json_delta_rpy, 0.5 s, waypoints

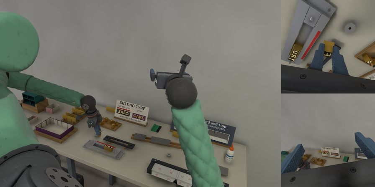R 618 -66 592, 64 77 -7, 76 -64 -5, 110. L 594 401 79, 21 -13 -97, 73 68 6, 17. Camera 24 -533 859, 63 65 -43, 73 -68 4

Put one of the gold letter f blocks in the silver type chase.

{"right": {"position": {"x": 0.2, "y": -0.3, "z": -0.2}, "rotation": {"roll": 0.1, "pitch": -0.1, "yaw": 0.0}}, "left": {"position": {"x": -24.0, "y": -68.3, "z": -2.5}, "rotation": {"roll": -7.5, "pitch": -1.4, "yaw": -18.5}, "grip": 0.00}}
